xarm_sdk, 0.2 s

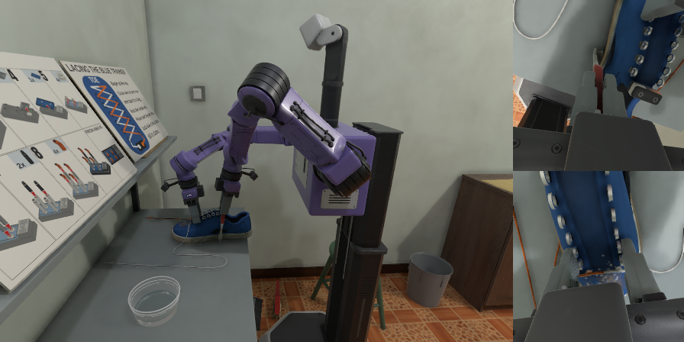R 499 -36 83, -17 -2 -99, -11 99 0, 48. L 393 20 139, 21 -5 -98, 30 -95 11, 9. Base. Camera 321 885 567, -4 -95 -31, -100 4 2
right.set_servo_cartesian([498.6, -35.6, 83.4, 179.8, -9.9, -173.7])
right.set_gripper_position(430)
left.set_servo_cartesian([393.0, 19.8, 138.7, 173.7, -10.5, 18.6])
left.set_gripper_position(83)
base.move(0.0, 0.0, 0.0)

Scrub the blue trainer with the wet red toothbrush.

right.set_servo_cartesian([497.7, -34.6, 78.4, 179.9, -10.2, -174.4])
right.set_gripper_position(336)
left.set_servo_cartesian([403.9, 19.4, 139.0, 173.9, -13.6, 9.3])
left.set_gripper_position(0)
